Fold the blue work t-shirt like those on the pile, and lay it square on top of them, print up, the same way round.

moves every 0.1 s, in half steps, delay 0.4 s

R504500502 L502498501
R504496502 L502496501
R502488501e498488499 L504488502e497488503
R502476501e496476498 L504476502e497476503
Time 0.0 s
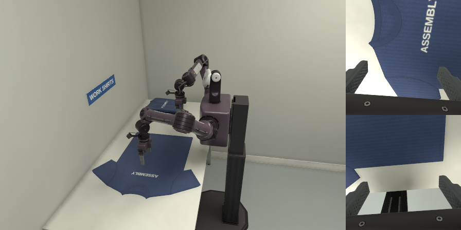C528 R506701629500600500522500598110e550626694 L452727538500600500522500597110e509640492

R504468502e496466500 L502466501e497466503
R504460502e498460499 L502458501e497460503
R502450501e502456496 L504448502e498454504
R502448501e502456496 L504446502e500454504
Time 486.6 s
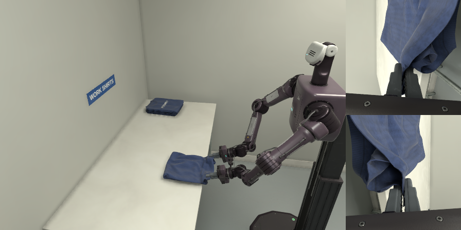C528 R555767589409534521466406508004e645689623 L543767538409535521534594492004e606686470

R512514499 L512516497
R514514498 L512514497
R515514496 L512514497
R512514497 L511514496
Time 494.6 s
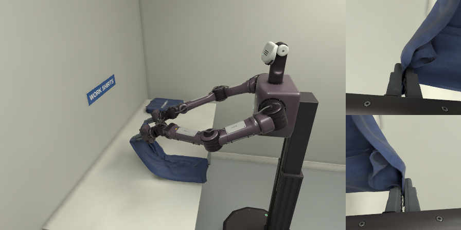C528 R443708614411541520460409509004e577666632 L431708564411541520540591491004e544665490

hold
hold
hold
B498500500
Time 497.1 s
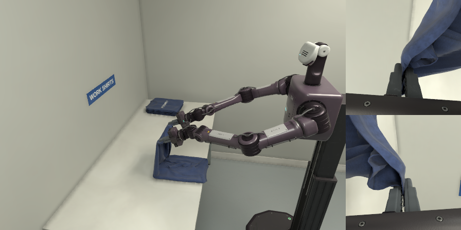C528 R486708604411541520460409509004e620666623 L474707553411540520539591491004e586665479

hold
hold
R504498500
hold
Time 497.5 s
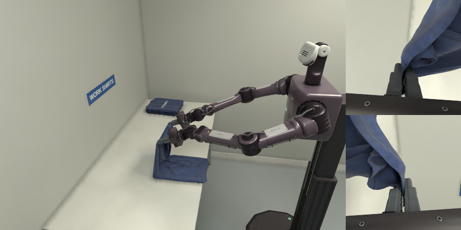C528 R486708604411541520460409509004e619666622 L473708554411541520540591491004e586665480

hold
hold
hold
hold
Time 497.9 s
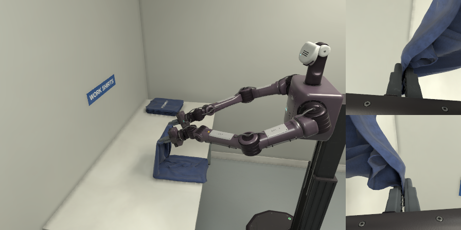C528 R486708604411541520460409509004e620666623 L473708553411541520540591491004e586665480

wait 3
R513506499 L514506498
R522514499 L523514497
R529520498 L528520495
R532524497 L531522494
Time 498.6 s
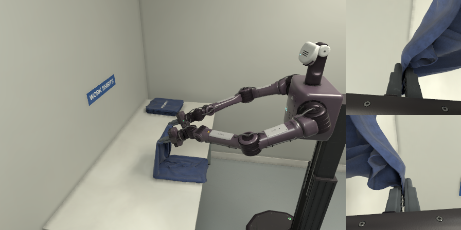C528 R486708604411541520460409509004e620666623 L473708553411541520540591491004e586665480

R534528498 L536526494
R537530497 L537532495499500497500
R539534496499500497500 L540534494
R542536495 L543536493
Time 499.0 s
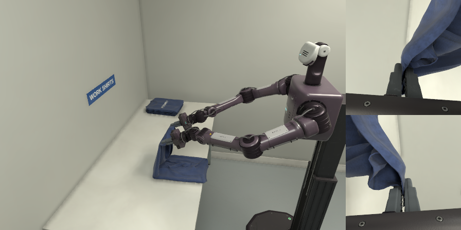C528 R490712604411541520460409509004e622668625 L478712553411541520540591491004e587666477

R544538494 L545540492
R547540493 L545540492
R548544491 L546542490
R547546488 L549544489
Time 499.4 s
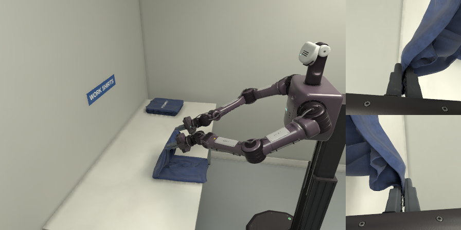C528 R498719603411542520459409509004e626671629 L486719552411542520541591491004e589670473

R547546488 L550546487
R550546487 L549548489
R551548490e509512500 L549548489
R549548489 L549550489
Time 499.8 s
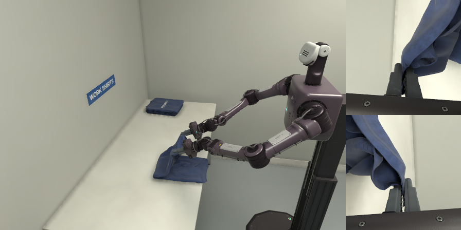C528 R508729602411542520459409510004e631675632 L496729550411542520541591491004e591674468

R547548488 L549548489e509512500
R549550489 L549548489
R549548489 L547548488
R544546489 L546548490
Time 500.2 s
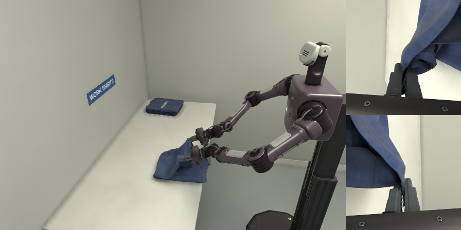C528 R519740599411542520459409509004e635678634 L506740547411542520541591491004e594677465

R542546488 L544546489
R542544490501500503500 L542544490
R541542492 L541544492501500503500
R539540491 L539540491
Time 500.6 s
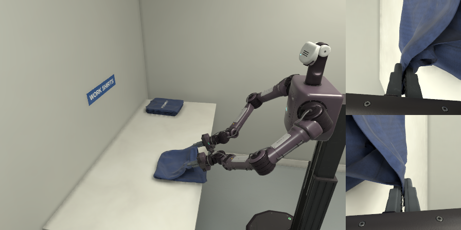C528 R529751597411542520459409510004e638682633 L516751545411542520541591491004e597681465

R536536492501502503500 L536536492501500503500
R535534491 L535534491500500504500
R530530491501500503500 L532530492
R527526493500500504500 L529528493501500503500
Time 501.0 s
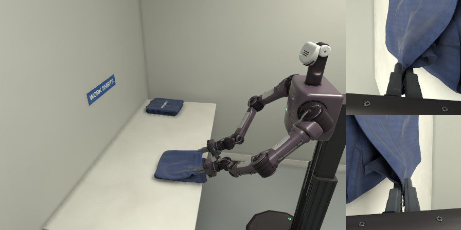C528 R537761595411541520460409509004e640686630 L525761543411541520540591491004e600685466

R524522495 L524522495
R522518495501500503500e499508487 L521518496499500502500
R512510497 L512508497
R504502500
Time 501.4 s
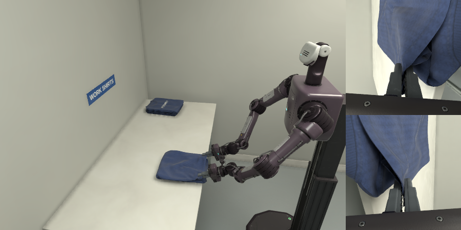C528 R544768593410539521462408509004e642691627 L532768541410539520538592492004e604690469

hold
hold
hold
R502480501500500500540 L501480498500500500540e487486494
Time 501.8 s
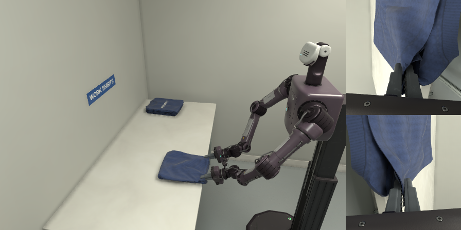C528 R547772592410537521464407508004e643693624 L535772541410538520537593492004e606692470

R500460500500500500540 L500462500500500500540
R497452501500500500540 L500452500502500501540
R500458500500500500540 L503458499500500500540
R501472498500500500540 L500472500500500500540
R503490499500500500540 L503490499500500500540
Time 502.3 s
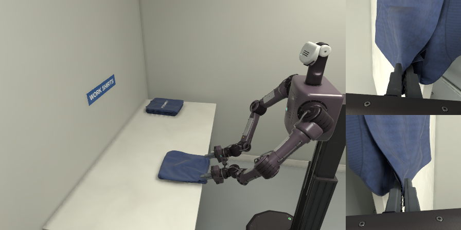C528 R547769592410537521463407508004e643692625 L535769541410538520537593492004e605691470

R512498497500500500540 L511498496499500502540
R522500495500500500528 L519498496499500502538
R529498493 L528498495
R531498494 L532498492
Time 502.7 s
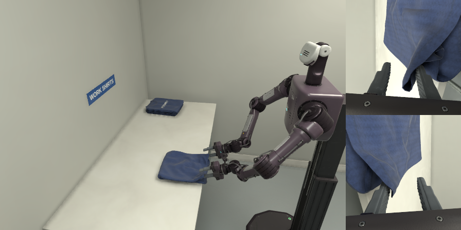C528 R547762592410538521463407509050e643688630 L535762541410538520537593492044e602687465

R529498493 L531498494
R527500494 L529500493
R525502494 L527502494
R525506494 L523506493
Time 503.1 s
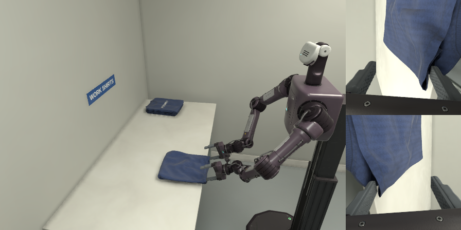C528 R552762591410538521463408509085e644689631 L539762540410538520537593491084e603687465

R524518491e499510487 L522520495
R520532489e499516478 L521532496
R512538492e501520474 L514538498
R505540494 L505538498
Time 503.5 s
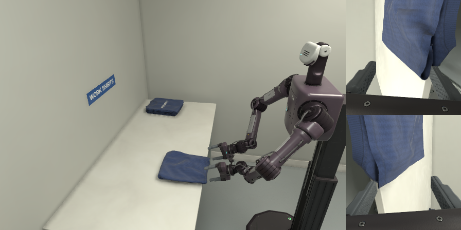C528 R557762590410538521463408509085e645689631 L545763538410538520537593491084e604688464

R497540497 L500540500
R490536498 L490538502e510512522
R486530498 L486530502e505508522
R482522501 L483520503
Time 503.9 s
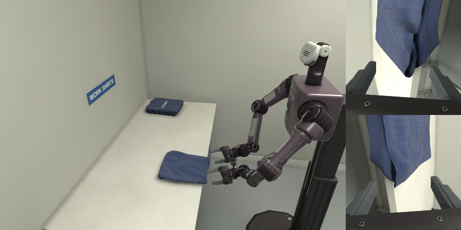C528 R560770588410538521463407508085e646693627 L548770538409537520536593491084e606692466

R481512503 L481512504
R481504504 L478506505
R475502506 L478502505
R473500507 L476500505
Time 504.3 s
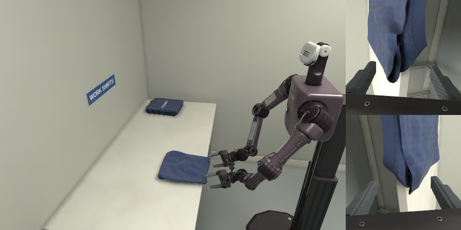C528 R557778588410538521463407509085e646696621 L546778538409537520536593491084e609695471

R476500505 L476498505
R481500503 L481498504
R489498504 L489498504
L497498501
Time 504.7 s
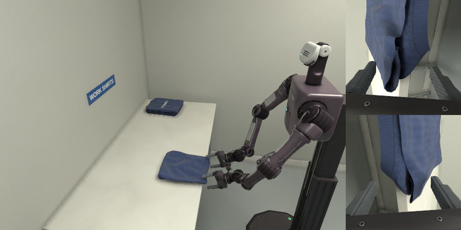C528 R552779589410538521463407509085e645697618 L541779539409537520536593491084e610696474

hold
hold
R501506498 L503506499
R501514498 L503516499
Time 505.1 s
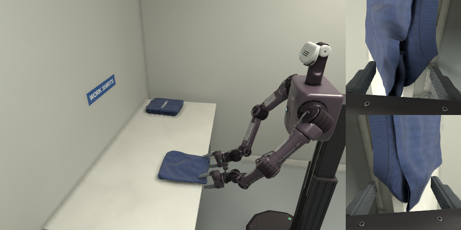C528 R548780590410538521463408509085e644697617 L537780540409537520536593491084e609696475

R503522499 L502522501
R503524499 L502524501
R503522499 L503522499
R503518499 L504518500
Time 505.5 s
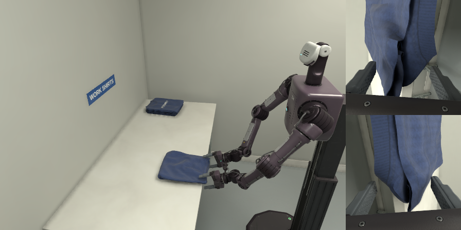C528 R548781590410538521463407509085e644697616 L537781540409537520536593492084e609696476

R507510499 L508510497
R512502497 L512502497
R517500497 L515500496
R517498497 L518500495
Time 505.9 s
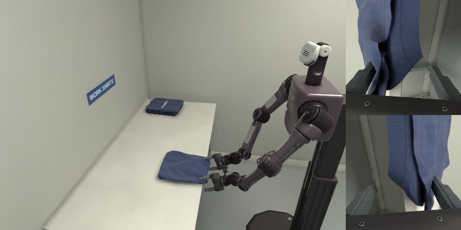C528 R548786590410538521463407509085e644700611 L537786540409537520536593491085e613699481

R514498498 L517500497
R512498497 L515500496
R508500497
hold
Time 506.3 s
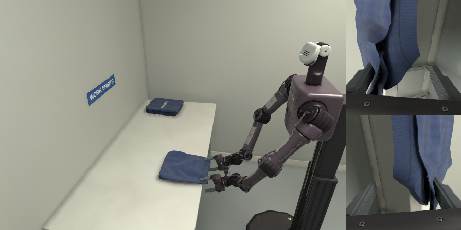C528 R550787590410538521463407509085e645701610 L539787540409537520536593492085e614700481

R503498499
hold
hold
R500484500500500500492 L500484500501500498492
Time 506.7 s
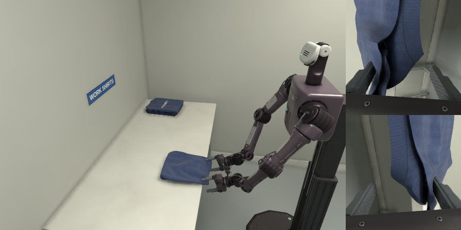C528 R552787589410538521463407509085e646701611 L541787539409537520536593492085e614700480

R496468500e488484527 L497470501
R492462503e486480531 L493464501500500500492
R493462501499500502492e490482526 L493462501e475478482
R497464503499500502492 L496462500
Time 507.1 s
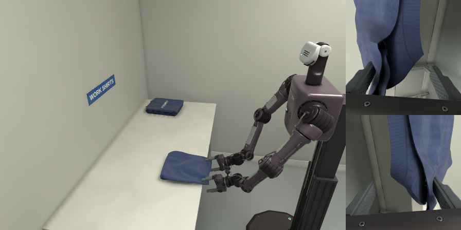C528 R552787589410538521463407509085e646701611 L541787540409537520536593492085e614700480

R497466501502500501492 L496464500502500501492
R498478499502500501492 L497478501
R500492500500500500492 L500492500499500502492
R500498500500498500492
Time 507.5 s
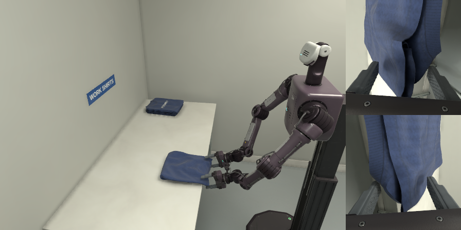C528 R551779589410538521463407509069e644697617 L539779540410538520537593491076e610696474

R500498500500498500492 L502498501500500500492
R503498499500500500492
R503498499500500500492 L503498499500500500492
R503498499500500500492
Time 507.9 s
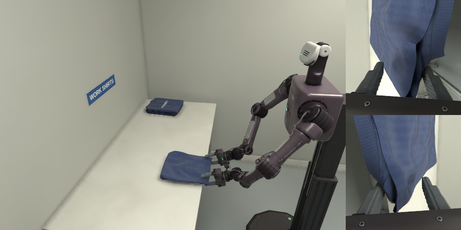C528 R550775590410538521463407508053e644695621 L539775540409537520536593491060e607694472

R502498501499500502492 L501498498500500500492
R502498501499500502492
R503500499500500500492 L502498501502500501492
R503500499500500500492
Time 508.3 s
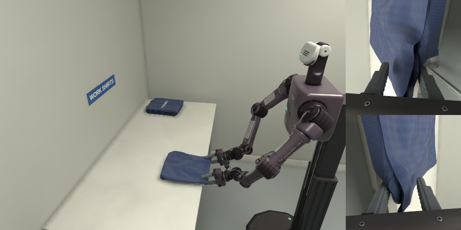C528 R550775590410538520463407508037e644695621 L539776540410538520537593492045e607694472

R503498499500500500492 L503498499500500500492
R503498499500500500492
R502498501500500500492 L501498498500500500492
R502498501500500500494
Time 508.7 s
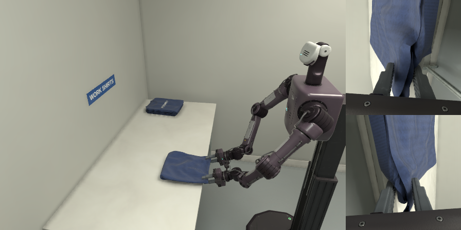C528 R550775590410537520464407509021e644695621 L539776540410537521537593492029e607694472

R503498499500500500496 L502498501499500502494
hold
L503498499500500500497
R502498501500500500497 L503498499
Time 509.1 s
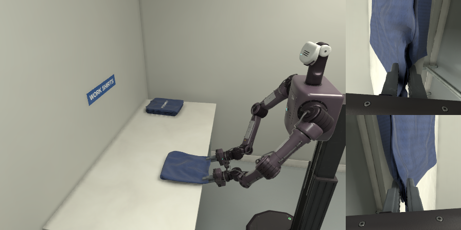C528 R550775590410538520463407509007e644695621 L539776540410538521537593492013e607694472

L503498499500500500497
hold
hold
hold
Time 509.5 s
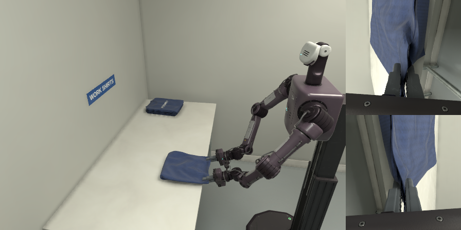C528 R550775590410538520463407509006e644695621 L539775540410537520536593492008e607694472

hold
L502498501e518514495
Le533526490
R503498499 Le537526490
Le538524493
Le539524496
Le539524500
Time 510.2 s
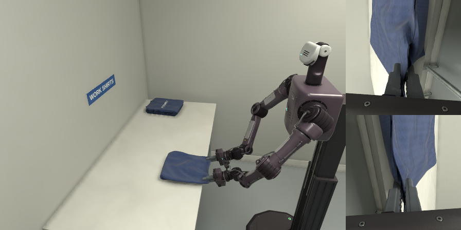C528 R550775590410538520463407509006e644695621 L539775540410538520537593492007e609695471

Le539522502
Le540520503
Le541520505
Le542518510
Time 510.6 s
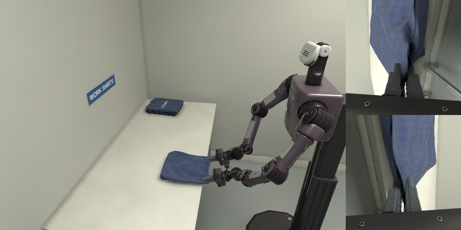C528 R550775590410538520463407509006e644695621 L539775540410538520537593492007e617701469

Le541516512
Le540516513
R501498498 Le534512513
R500490500 L501490498
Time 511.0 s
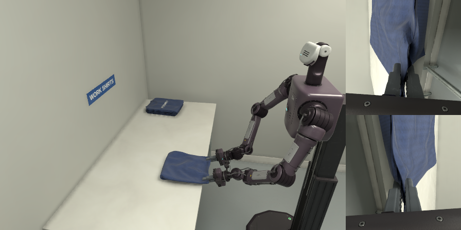C528 R550775590410538520463407509006e644695621 L539775540410538520537593492007e626705469

R497482501501500498500 L498482499500500500500
R496478500 L494478499499500497500
R493474501 L495474502
R495472502499500497500 L494472499
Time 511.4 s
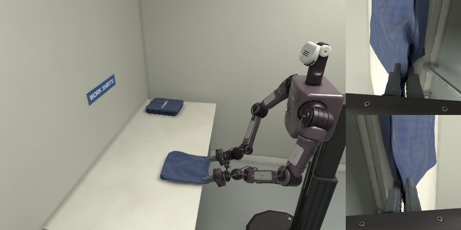C528 R550775590410538520463407509006e644695621 L539775540410538520537593492007e635709472

R495472502 L494472499499500497500
R493470501499500497500 L495470502
R493468501 L495468502499500497500
R493466501499500497500 L493466501
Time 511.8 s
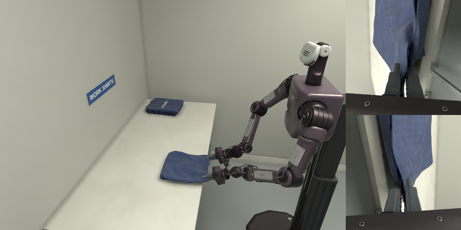C528 R549771590410538520462408508006e643693624 L538771540410539520538592492007e635708469

R493464501 L490464502499500497500
R493460501499500497500e493478521 L491462500499500497500
R493460501500502496500 L491460500499500497500
R490458502500500496500 L492460503500500496500
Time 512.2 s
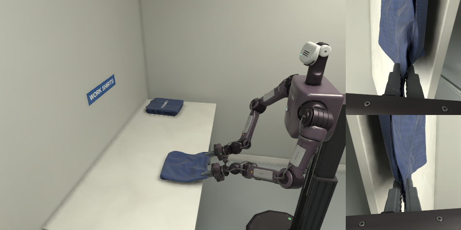C528 R547765590411541520460409509006e643690629 L536765541411541520540591491007e634708466

R490458502499500497500 L490458502
R489456504499500497500 L488456501499500497500
R489456504500500496500 L488456503500500496500
R486454502498500495500 L488454503500500496500
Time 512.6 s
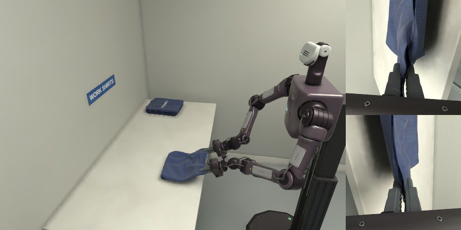C528 R545757591412543520458410510006e642685633 L534757541412543520542590490007e632706463

R485454504498500495500 L488454503497500497500
R487454505 L488454503497500497500
R487454505500500496500 L487452505500500496500
R487452505498500495500 L487450505500500496500
